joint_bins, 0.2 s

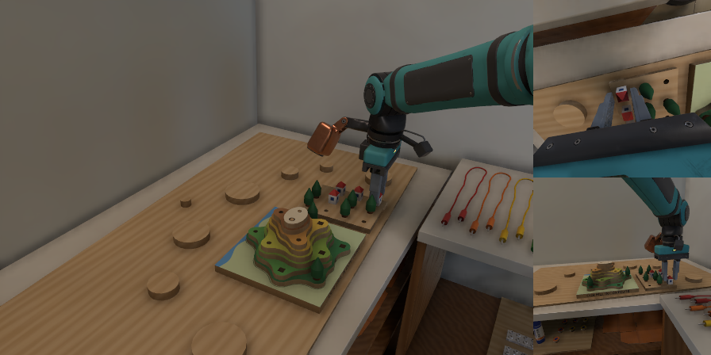R joints 20 14 99 0 67 -46, 729 -249 5, 0 0 -100, -44 90 0, 30. Camera 184 407 503, 73 -49 -49, -56 -83 -1

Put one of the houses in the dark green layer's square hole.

128 128 128 128 128 126 60
